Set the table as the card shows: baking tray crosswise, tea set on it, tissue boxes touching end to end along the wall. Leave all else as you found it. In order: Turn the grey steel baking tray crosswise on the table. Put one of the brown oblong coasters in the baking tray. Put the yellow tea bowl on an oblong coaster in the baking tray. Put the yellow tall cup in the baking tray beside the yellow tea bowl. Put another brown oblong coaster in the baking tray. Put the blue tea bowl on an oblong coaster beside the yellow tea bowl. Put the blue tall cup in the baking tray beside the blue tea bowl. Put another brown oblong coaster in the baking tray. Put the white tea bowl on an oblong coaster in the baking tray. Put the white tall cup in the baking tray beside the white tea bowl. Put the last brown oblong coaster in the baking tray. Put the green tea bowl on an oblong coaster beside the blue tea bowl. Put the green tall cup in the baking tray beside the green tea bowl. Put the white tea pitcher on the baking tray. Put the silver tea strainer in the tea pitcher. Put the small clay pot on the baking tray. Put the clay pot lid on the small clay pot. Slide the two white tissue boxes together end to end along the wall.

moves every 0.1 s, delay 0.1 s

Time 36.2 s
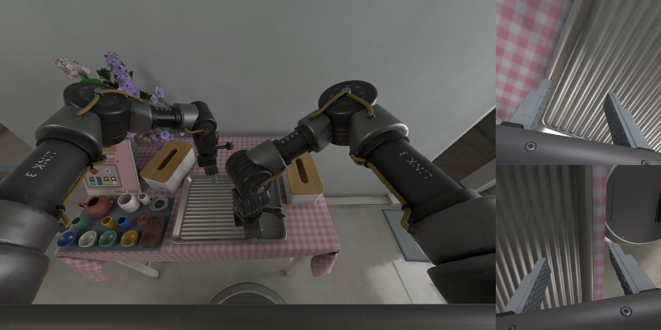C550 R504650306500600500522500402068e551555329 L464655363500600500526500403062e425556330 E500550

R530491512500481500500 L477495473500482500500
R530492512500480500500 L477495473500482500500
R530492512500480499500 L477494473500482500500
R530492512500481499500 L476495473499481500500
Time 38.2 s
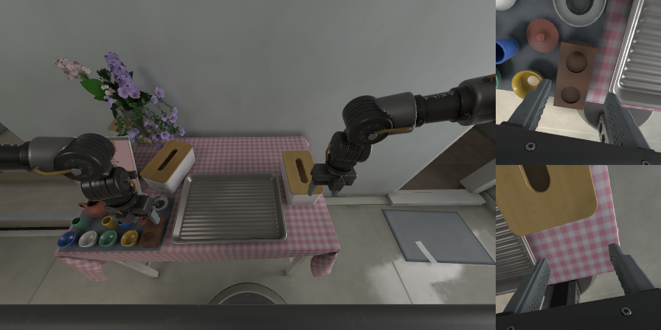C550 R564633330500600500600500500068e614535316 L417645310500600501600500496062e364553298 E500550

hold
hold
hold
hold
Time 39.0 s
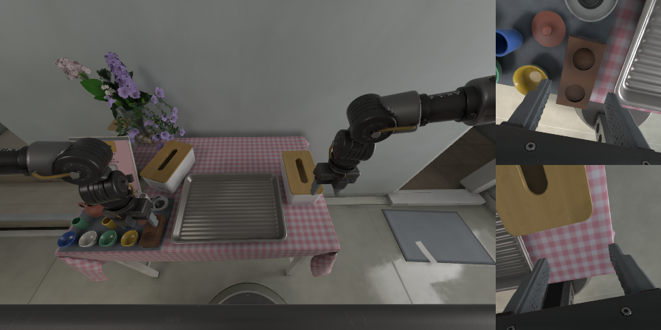C550 R565633331500600500600500504068e616534314 L416648309500600500600500500062e362555296 E500550

L500526500
R500499500 L500521500501501500500
L500515500
L500510500
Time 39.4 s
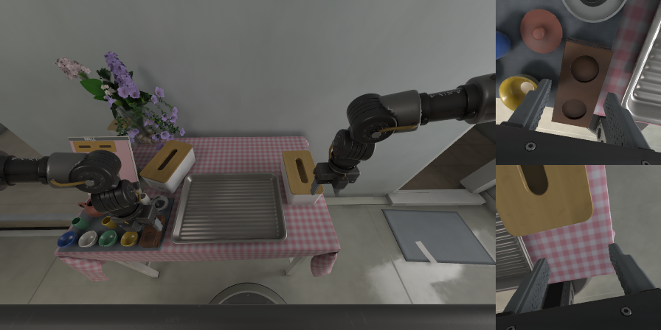C550 R565633331500600500600500504068e615533314 L416657309500600500600500499062e364560297 E500550

hold
hold
L500500500
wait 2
L500500500500500500460
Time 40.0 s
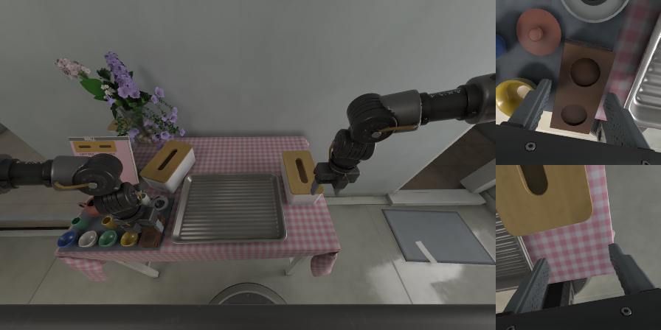C550 R565633331500600500600500504068e615533314 L416659309500600500600500499062e364562297 E500550

L500500500500500500460
L500500500500500500460
L500500500500500500460
L500499500500500500490
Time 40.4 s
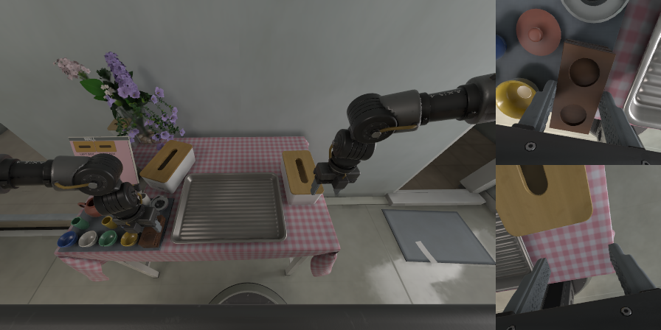C550 R565633331500600500600500504068e615533314 L416659309500600500600500499050e364562297 E500550

L500499500500500500490
L500500500500500500490
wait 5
L501491500
L503483500
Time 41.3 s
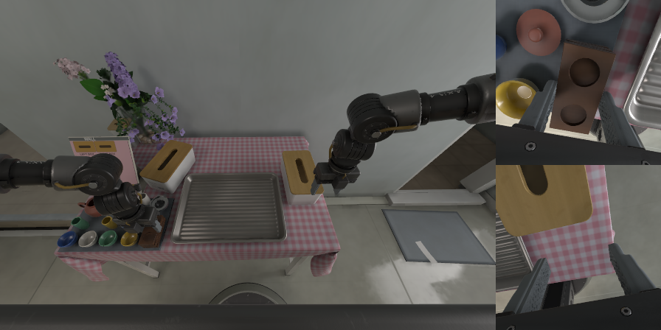C550 R565633331500600500600500504068e615533314 L416659309500600500600500499049e364562297 E500550

L510476502
L520477503
L534485506
L545496508499499500500e540499538
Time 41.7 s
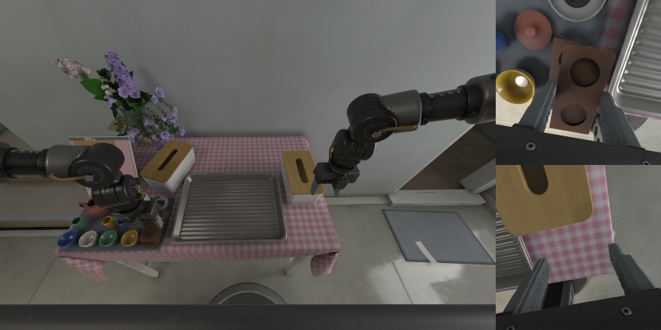C550 R565632331500600500600500504068e616533314 L422650310500600501600500499049e366558300 E500550

L552504509e549503541
L556507510e557500541
L557508509e560499537
L556507510e561499531
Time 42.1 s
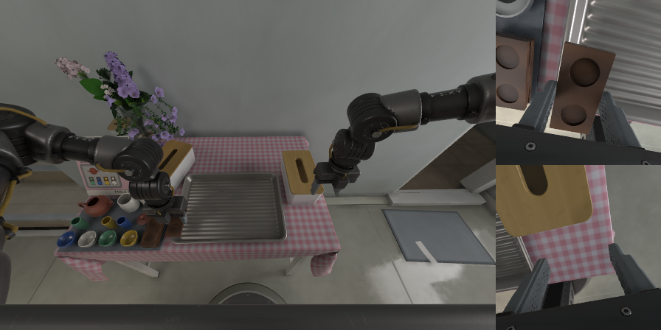C550 R565632331500600500600500504068e616533314 L443652314500600499600500500049e385557315 E500550

L555507509
L555508509
L555508509
L556507510501499500500
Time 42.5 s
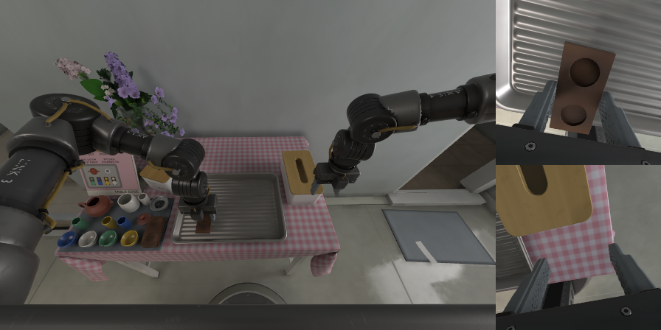C550 R565633331500600500600500504068e615533314 L466655318500600499600500500049e409559326 E500550

L556507509
L554507509
L544506508
L531504505e530501500
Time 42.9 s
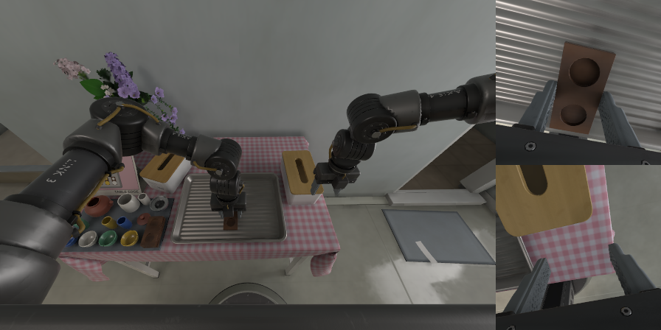C550 R565633331500600500600500504068e615533314 L488658322499600500600501501049e432563330 E500550

L516501503
L505500502
L500500500
hold
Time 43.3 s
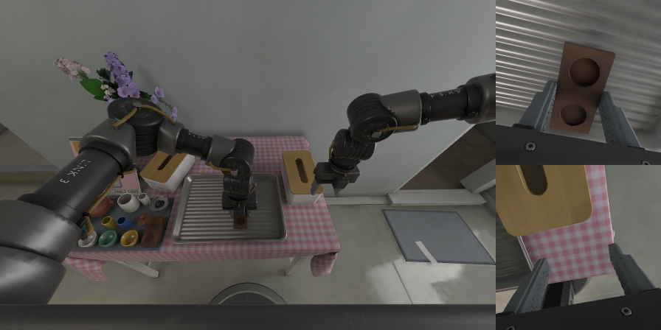C550 R565632331500600500600500504068e615533314 L494659323500600500600500501049e441563330 E500550

hold
L500506500
L500513500
L500518500
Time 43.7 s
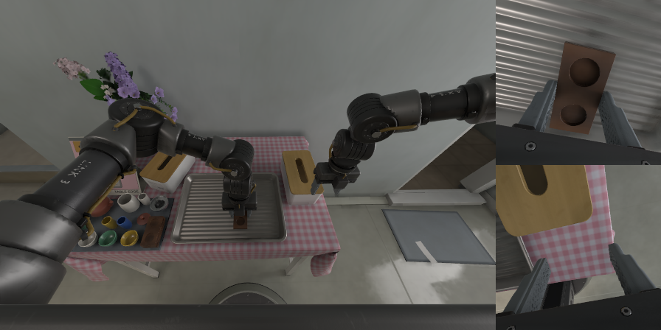C550 R565632331500600500600500504068e615533314 L494661323500600500600500501049e440564330 E500550

L500517500
L500514499
L500508500
L499504500
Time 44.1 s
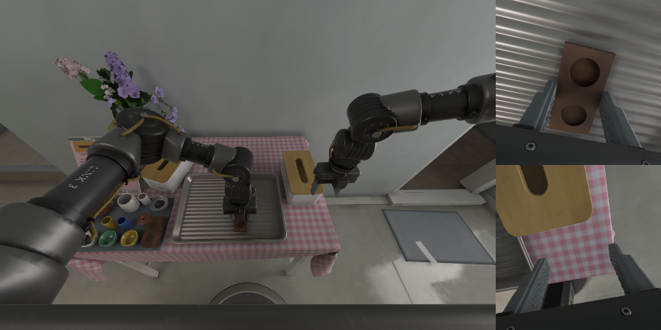C550 R565632331500600500600500504068e615533314 L494667323500600500600500501049e441569329 E500550

hold
hold
hold
L500500500500500500525
hold
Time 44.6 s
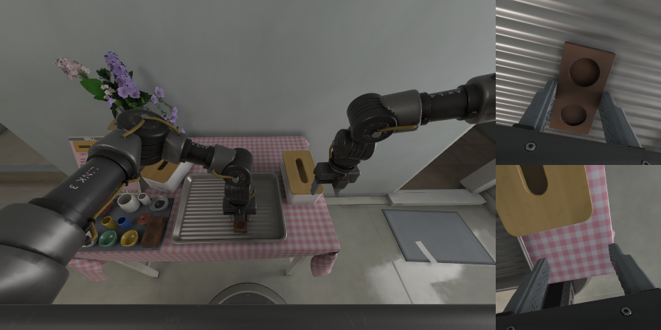C550 R565632331500600500600500504068e615533314 L494668323500600500600500501049e441570329 E500550

hold
hold
hold
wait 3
L499492500
